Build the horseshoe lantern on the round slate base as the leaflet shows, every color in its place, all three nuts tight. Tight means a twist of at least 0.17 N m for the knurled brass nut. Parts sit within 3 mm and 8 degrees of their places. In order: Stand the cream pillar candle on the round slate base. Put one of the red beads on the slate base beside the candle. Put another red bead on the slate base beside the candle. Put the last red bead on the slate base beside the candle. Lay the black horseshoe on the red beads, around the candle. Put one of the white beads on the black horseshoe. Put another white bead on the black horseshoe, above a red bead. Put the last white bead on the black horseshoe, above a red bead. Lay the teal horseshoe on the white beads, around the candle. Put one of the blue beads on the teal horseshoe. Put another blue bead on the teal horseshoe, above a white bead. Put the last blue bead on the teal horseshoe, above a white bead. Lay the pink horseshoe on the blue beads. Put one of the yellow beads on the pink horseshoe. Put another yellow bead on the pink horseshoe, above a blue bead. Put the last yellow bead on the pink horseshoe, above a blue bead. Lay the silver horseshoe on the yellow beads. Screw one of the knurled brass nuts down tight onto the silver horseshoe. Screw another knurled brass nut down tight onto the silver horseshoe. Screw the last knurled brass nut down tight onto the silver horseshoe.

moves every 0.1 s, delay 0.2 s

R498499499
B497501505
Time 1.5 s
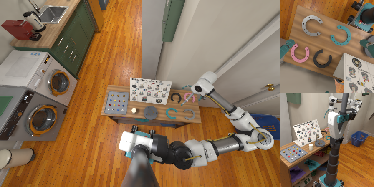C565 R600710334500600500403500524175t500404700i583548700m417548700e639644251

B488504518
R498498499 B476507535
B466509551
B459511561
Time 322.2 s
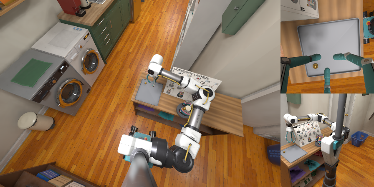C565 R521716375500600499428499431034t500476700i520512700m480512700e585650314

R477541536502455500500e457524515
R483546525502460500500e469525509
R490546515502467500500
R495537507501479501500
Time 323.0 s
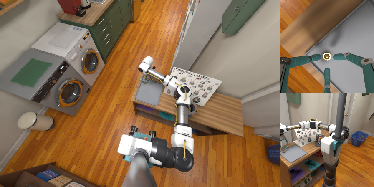C565 R511741392500600499502499400034t500476700i520512700m480512700e567663320

hold
hold
R498509499
R498519499
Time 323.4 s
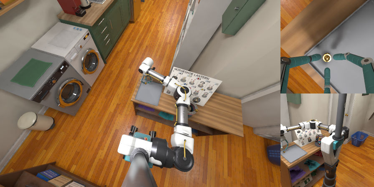C565 R511742393500600500503500400034t500476700i520512700m480512700e568663320

R498524499
R498520499
R498511499
hold
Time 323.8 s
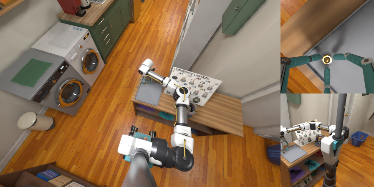C565 R511749393500600500503500400034t500476700i520512700m480512700e567667319

hold
Rt500503500i498498500m502499500
Rt500506500i496497500m504497500
hold
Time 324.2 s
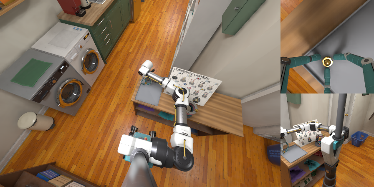C565 R511750393500600500503500400034t500476700i520512699m480512700e567668320

Rt500505500i496498500m504497500
Rt500503499i497498499m503498499
Rt500507497i492495497m508496497
R500498499t500508497i489494496m511494496
R500485499i490495497
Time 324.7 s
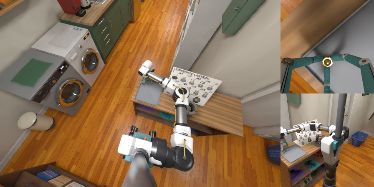C565 R510750393500600500503500400022t500483699i516509699m485508699e567668320

R501468498m509495497e504482501
R507449493e515471499
R517438485500499500500
R533441474500497500500
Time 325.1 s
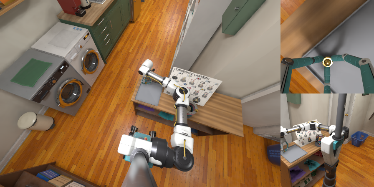C565 R511745392500600500503500400020t500484698i515508699m486508699e569663319

R545450465499495500500
R555464458499494500500
R558473454499494500500e565488466
R561480452499493499500e564488460
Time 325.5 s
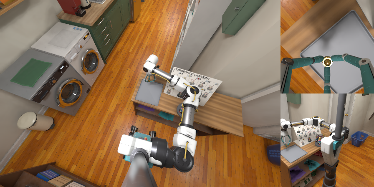C565 R523725384500600501506501400020t500484698i515508699m486508699e588654313

R561481452499492499500
R560483452499492500500
R560483452499492500500
R561483453499492500500
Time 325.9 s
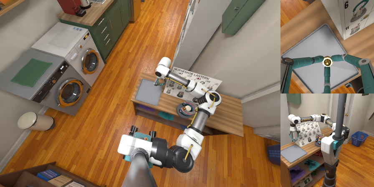C565 R544718368500600501515501401020t500484698i515508699m486508699e610651298

R561484452499492499500e545495443
R561485452499492499500e541495440
R561488452499492499500e538498436
R561491452499492500500e533501434
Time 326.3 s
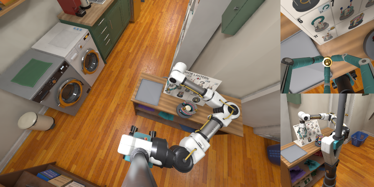C565 R566713352500600501525501403020t500484698i515508699m486508699e627649278

R560494452499493500500
R556497455499494500500
R549501460499495500500
R535507472
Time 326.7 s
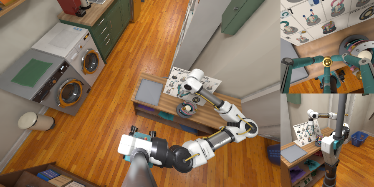C565 R588711336500600501533501406020t500484698i515508699m486508699e637651255

R521511483499499499500
R508509492
hold
hold
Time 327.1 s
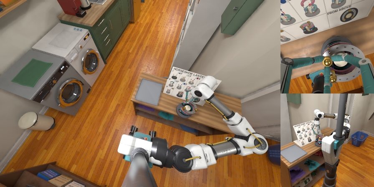C565 R600714327499600500537500407020t500484698i515508699m486508699e640653245

hold
hold
Rt500506499i491494497m508494497
R498498500
hold
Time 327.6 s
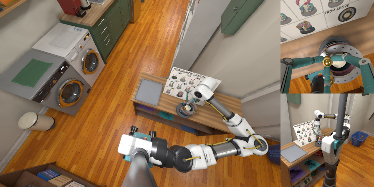C565 R600714326500600500536500407020t500484698i515508699m486508699e640653245

hold
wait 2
R500500501
R501501503
R502502504
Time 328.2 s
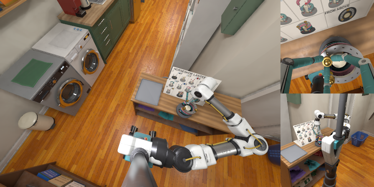C565 R600714326500600500536500407020t500484699i515508699m486507699e640653245

R503502504
R503502503
R502503502
R500504501
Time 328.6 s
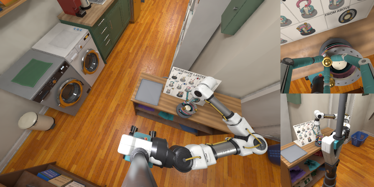C565 R601715328500600500536500407020t500484699i515508699m486507699e640653246

R499505501
R499505500
R499504500
R499502499
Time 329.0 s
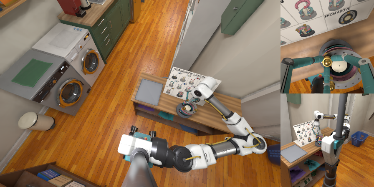C565 R602717329500600500536500407020t500484699i515508699m486507699e640654246

R498498499
hold
Ri492494497m509496498
hold
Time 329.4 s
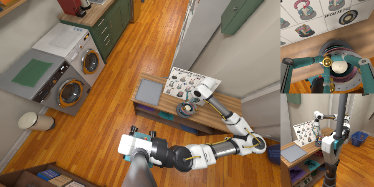C565 R602718329500600500536500407020t500484699i515508699m486507699e640654246

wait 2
R498499500500524500500
R498499500500549500500
R498500500500567500500
R499500500500571500500i489496497m506493497e500499499
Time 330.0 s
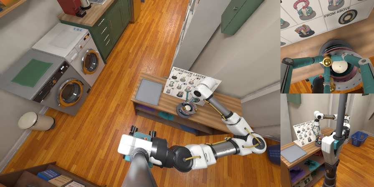C565 R602718329500600500523500403020t500484699i516507699m487508699e640654246

R499499500500572500500
R499499500500573500500
R499499500500573500500
R499499499500573500500e500499498
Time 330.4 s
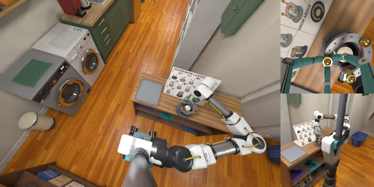C565 R602718329500600500442500419019t500484699i516507699m487508699e640654246

R499499499500573500500
R499499499500573500500
R499499499500573500500
R499499499500573500500e500499499
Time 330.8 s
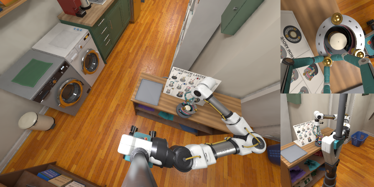C565 R602718329500600500400500494019t500484699i516507699m486507699e640654246

R498499499500573500500
R498499499500573500500
R498499499500573500500t500507498i489497497m508496498
R498499499500573500500e501498497
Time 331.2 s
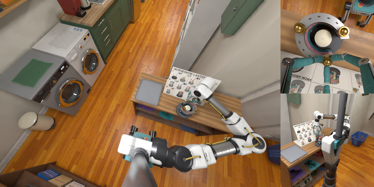C565 R602718329500600500432500573019t500484699i515507699m486506699e640654246

R498499499500573500500
R498499499500573500500
R498499499500573500500
R498499499500573500500
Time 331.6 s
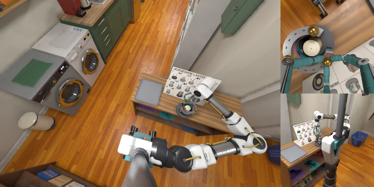C565 R602718329500600500513500599019t500484699i514508699m485507699e639653246

R498499499500572500500t500506498i491495497m510496497e501498496
R498499499500572500500
R498499499500573500500
R498499499500573499500
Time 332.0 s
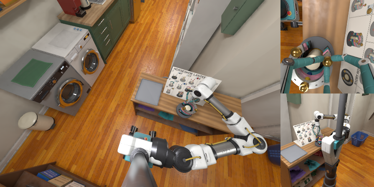C565 R602718329500600499585500553019t500485699i515508699m486508699e639653246

R498499500500573499500
R498499500500569499500e501498497
R498499500501549500500i489496496m508494496
hold
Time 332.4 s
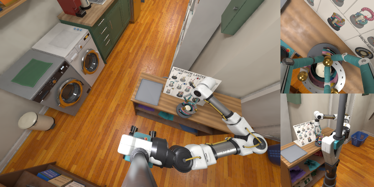C565 R602718329500600499595500469019t500485699i516508699m487508699e639653246

hold
hold
hold
hold
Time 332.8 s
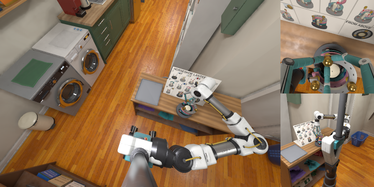C565 R602718329500600500580500440019t500485699i515508699m486508699e640652246

hold
R499498499
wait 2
R499499499500497500500t500503500i494498499m504498499
R499499499500491500500t500501500i500500501m500501500
R499499499500481500500t500499500i501501500m499501500
R499499499500470500500t500498500i501501500m499501500
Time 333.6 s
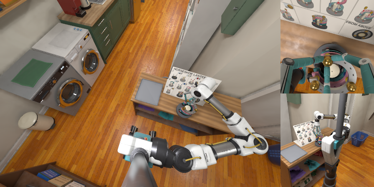C565 R602718329500600500583500444021t500484699i516509699m485508699e640652245

R499499499500455500500t500498499i502501499m499501499
R499498499500442500500t500498500m498501500
R499498499500433499500e501500497
R499498499500430500500t500498500
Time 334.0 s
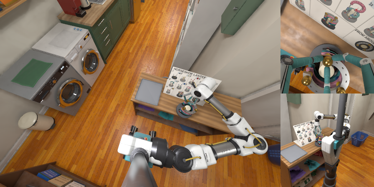C565 R602718329500600500599500488025t500482699i518510699m484509698e640653245

R499498499500429500500t500498500m499501500
R499499500500429500500i500500501
R499499500500430500500t500498501m499501501e501500497
R499499500500430500500i501500501
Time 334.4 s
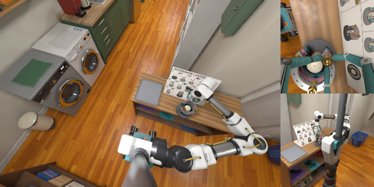C565 R602718328500600500574500567029t500480699i518510699m482510699e640653245

R499498500500430500500
R499498500500429500500
R499499500500429500500
R498499500500429500500e501500497
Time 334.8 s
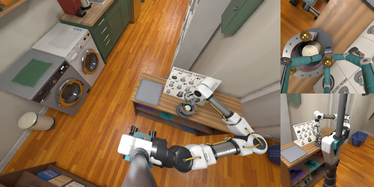C565 R602718329500600500498500600031t500478700i519510700m481511700e640653246

R498499500500429500500
R498498500500429500500
R498499499500430500500
R498499499500430500500e501500497
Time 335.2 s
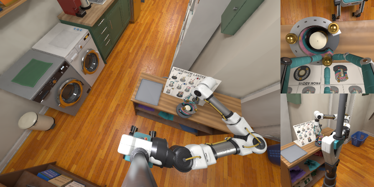C565 R602718329500600500423500564031t500478700i519510700m481511700e640654246

R498498499501430500500
R498498499501429500500
R498499499500429500500
R498499499500429499500
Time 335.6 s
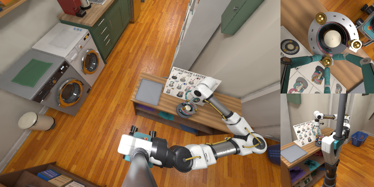C565 R602718329500600500401500484031t500478700i519510700m481511700e640654246

R498499499500429499500e501499497
R498499499500430500500
R499499498500430500500
R499498499500430500500
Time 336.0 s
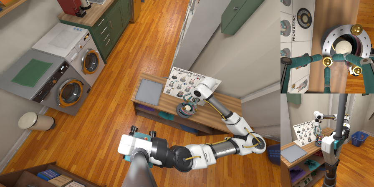C565 R602718329500600500447500415031t500478700i519510700m481511700e640654246

R499499499500429500500
R499499499500433500500e501500496
R499499499500453500500
R499499499500476500500
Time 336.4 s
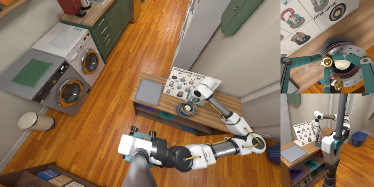C565 R602718329500600500529500404031t500478700i519510700m481511700e640655246

hold
R498499499
hold
Rt500504500i497499500m503498500
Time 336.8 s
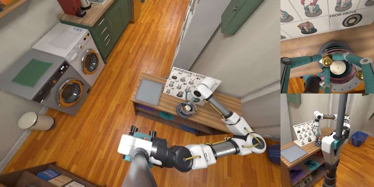C565 R602718329500600500548500412031t500478700i519510700m481511700e640654246

Rt500506500i495498500m505497500
Rt500502499i497499499m503499499
Rt500506498i492495497m508496497
R499498499500504500500i492495497
R499498500500523500500t500504499i494497498m504498499
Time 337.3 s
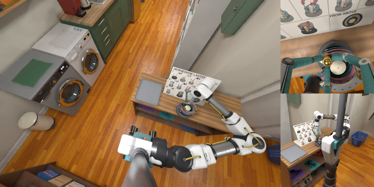C565 R602718329500600500548500412023t500482699i516509700m486508699e640654246

R499497500500545500500m504498499
R499497500500561500500t500504499i493497498m505496499
R499498500500567499500i492497498m505494498
R499498500500569499500t500505499i492497498m505493498e501498497
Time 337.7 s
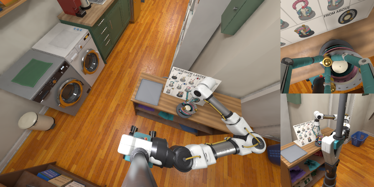C565 R602718329500600499517500401021t500483699i515508699m487509699e640655246

R499498500500569499500t500506498i491497497m507493497
R500498499501569500500i491496497m508493496
R500498499500569500500t500506498i490495497m509492496
R499498499500569500500e501498496
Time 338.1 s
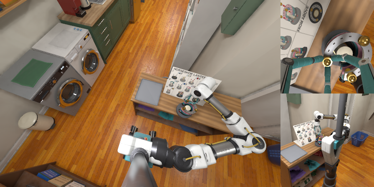C565 R602718329500600500439500421020t500484699i514509699m487509699e640654246

R499498499500569500500
R499498499500570499500
R499498498500570499500
R499498498500569500500
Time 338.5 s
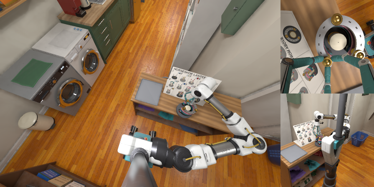C565 R602718329500600500400500492019t500484699i514509699m487509699e640654245

R499498498500569500500e501498496
R499498498500569500500
R498498498500569500500m508491497
R498498498500569500500
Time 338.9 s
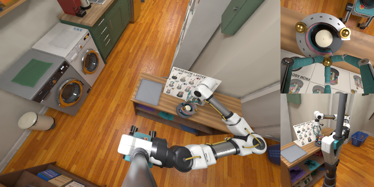C565 R602718329500600500428500569019t500484699i514509699m487509699e640653245

R498498498500569500500
R498499498500569500500m509491496e500498499
R498499498500569500500
R498498498500569500500
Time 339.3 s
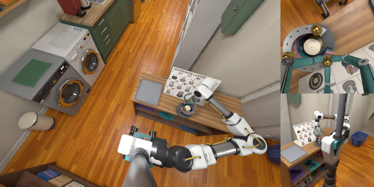C565 R602718328500600500503500600019t500484699i514509699m486509699e640654245

R498498499500569500500
R497498499500570500500
R497498499500570500500e500498500
R497498499500569500500
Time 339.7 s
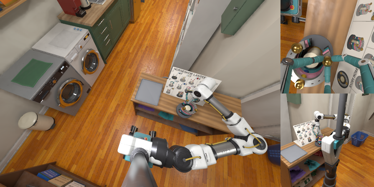C565 R602718329500600500576500565019t500484699i514509699m487508699e640654245

R497498499500569500500
R498498499500569500500
R498498500500565500500e501499497
R498498500500546500500
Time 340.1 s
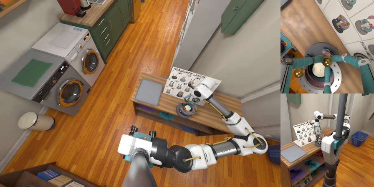C565 R602718329500600500599500487019t500484699i514509699m487508699e639653245

Rt500505499i493497498m507492497
Rt500504499i494497498m506493497
Rt500505499i493497498m507492497
Rt500506498i492496497m509491496
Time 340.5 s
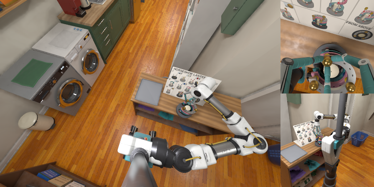C565 R602718329500600500580500440020t500484699i514509699m487508699e639653246

Rt500505499i493496498m507493497
R498498499500496500500t500501499i498499499m502498499
R498498499500491500500t500499500i501500500m499500500
R498498499500481500500t500498500i501500500m499501500
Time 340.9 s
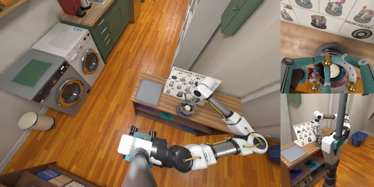C565 R602718329500600500580500440020t500484699i514509699m486508699e639652246

R498499499500470500500t500498500i502500500m498501500
R498499499500455500500t500497500i502501500m498501500
R498499499500442500500i502501500m498501500
R499498499500433500500i502501500m498501500e501499496
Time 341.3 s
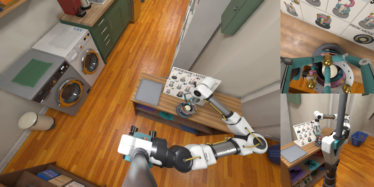C565 R602718329500600500593500463025t500482699i516510700m484510699e639653246

R499498499500430500500t500499501m498501500
R499498498500430500500
R499499499500430500500t500499500
R499499499500429500500
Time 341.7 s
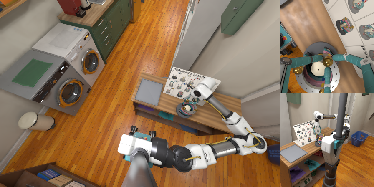C565 R602718329500600500592500540030t500479699i518511700m482511699e640653246

R499499499500429500500e501500496
R499498499500429500500
R499498499500429500500
R499499499500429500500
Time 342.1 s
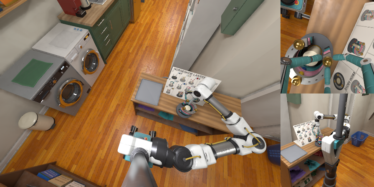C565 R602718329500600500530500595030t500479699i519511700m482511699e640654246

R499499499500430500500
R499499500500430500500e501499497
R499499500500429500500
R499499500500429500500
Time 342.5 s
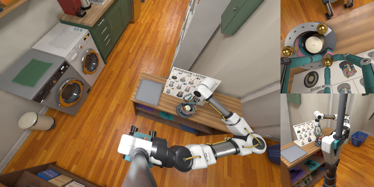C565 R602718329500600500448500585030t500478699i519511700m481511699e640654245

R499498500500429500500
R499498499500430499500
R498498500500430499500e500500500
R498498500500429500500
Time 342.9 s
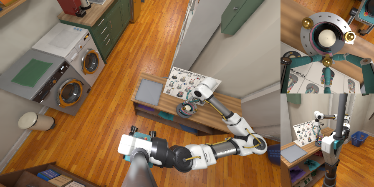C565 R602718329500600500401500516030t500478699i519511700m481511699e640654245

R498499500500429500500
R499499500500429500500
R499499499500430500500e500500499
R498499499500430500500
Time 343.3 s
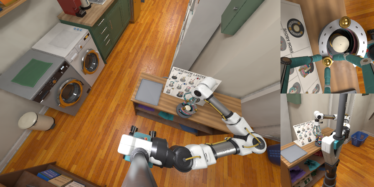C565 R602718329500600500423500436030t500478699i519511700m481511699e640654246

R498499499500429500500
R498499499500429500500
R498499499500433500500e501500497
R498499499501453500500
